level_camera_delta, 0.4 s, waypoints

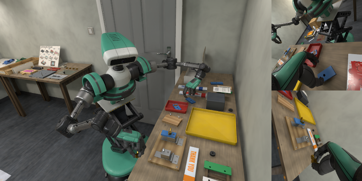R -48 577 501, 18 94 -29, 98 -13 16, 8, tips 15 30 124, 24 55 125, 7 52 125, -10 43 56, -22 42 51. L 341 651 1072, 0 100 -1, 93 0 37, 52, tips 15 -13 125, 24 -80 126, 6 -80 125, -10 -41 66, -21 -39 59. Base. Camera 711, -5 47 88, 100 10 0

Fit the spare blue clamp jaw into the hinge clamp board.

R500499500500500500492t499519494i498491496m498488493r500500500l500500500 L507522502501500500500t500500500i500499500m500500500r500500499l500501501 B500500500
